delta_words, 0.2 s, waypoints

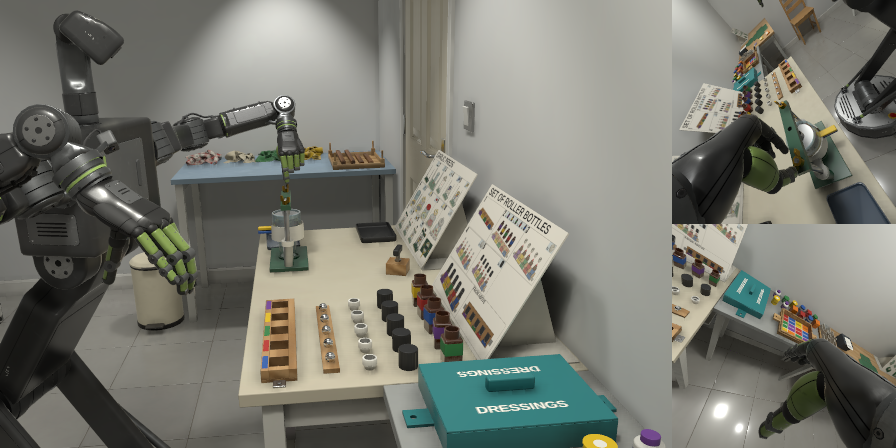R -259 284 757, -1 100 0, 98 1 -19, 96, tips 15 -12 123, 21 106 124, 4 106 125, -13 107 122, -28 104 102. L -160 362 1768, 0 100 -2, -18 2 98, 11, tips 15 -28 124, 15 -65 125, 6 -44 74, -10 -41 66, -22 -39 59. Base. Camera 597, -1 28 96, 100 3 0

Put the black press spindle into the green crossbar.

R right 1 tipaway 0t500500500 L right 0 open 11t500510501i500487502m499499509r500500500l501500499 B500499500
